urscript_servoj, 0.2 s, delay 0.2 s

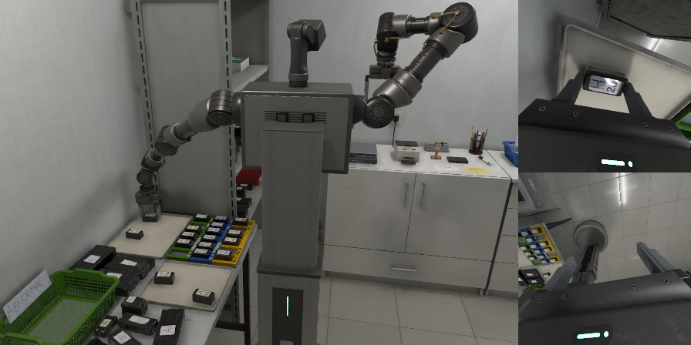R joints -17 136 55 132 -73 50 170, 339 -307 1389, 0 0 -100, 0 -100 0, 110. L joints 45 53 -103 24 -39 28 -98, 357 718 785, 0 0 -100, 6 -100 0, 71. Torso joints 906. Base. Camera -1336 -99 1729, 91 15 -37, 16 -99 -1
servoj([-0.2898, 2.3822, 0.9608, 2.3053, -1.2755, 0.8764, 2.9662]) # right
rq_move(0) # right
servoj([0.7768, 0.9189, -1.8026, 0.4188, -0.6754, 0.4953, -1.7025]) # left
rq_move(90) # left
set_torso([0.906])
set_base([0.000, 0.000, 0.0000])

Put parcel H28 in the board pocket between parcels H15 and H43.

servoj([-0.2869, 2.3801, 0.9616, 2.3084, -1.2759, 0.8778, 2.9678]) # right
servoj([0.8282, 1.0807, -1.7002, 0.7179, -0.7545, 0.3128, -1.7079]) # left
rq_move(97) # left
set_base([0.000, 0.000, -0.0002])
